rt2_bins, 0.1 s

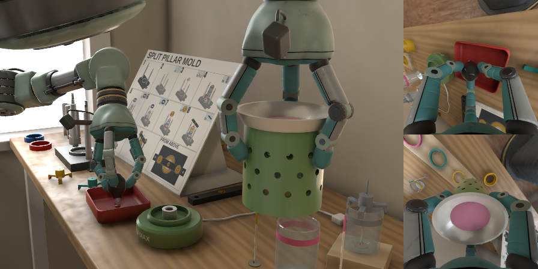R 538 -389 230, 0 -1 -100, -23 97 -1, 80, tips 0 -47 146, 38 25 147, -44 26 147. L 501 41 55, -16 -50 -85, -51 78 -36, 30, tips 0 23 147, 21 -12 147, -19 -11 147. Base. Camera 222 -760 368, 49 84 -25, 87 -50 1

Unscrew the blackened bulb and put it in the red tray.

0 128 128 128 128 128 128 139 128 128 128 128 128 128 128 128 128 128 128 128 128 128 128 197 128 130 128 129 128 128 127 128 128 128 128 128
